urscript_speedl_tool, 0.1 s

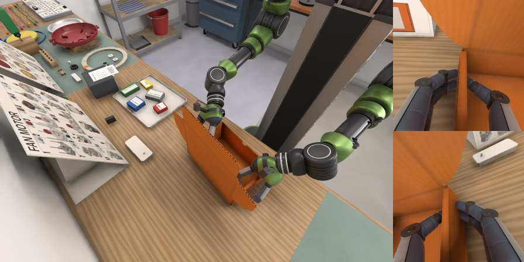R -2 550 358, -51 64 -57, -56 26 79, 10, tips 0 -23 143, 12 2 145, -12 7 146. L 135 560 170, -63 62 -46, -59 0 81, 5, tips 0 14 143, 12 -8 146, -12 -8 146. Base. Camera 1391, 1 80 59, 100 -1 0

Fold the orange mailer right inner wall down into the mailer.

speedl(in_tool([-0.006, 0.001, 0.012, -0.49, -0.18, -0.47]), a=5) # right
rq_move(255) # right
set_thumb([0.000, -0.050, 0.010]) # right
set_index([0.000, 0.070, 0.030]) # right
set_middle([0.000, 0.120, 0.050]) # right
speedl(in_tool([0.000, 0.000, 0.000, 0.00, 0.00, 0.00]), a=5) # left
rq_move(255) # left
set_thumb([0.000, 0.000, 0.000]) # left
set_index([0.000, 0.000, 0.000]) # left
set_middle([0.000, 0.000, 0.000]) # left
set_base([0.000, 0.000, 0.00])
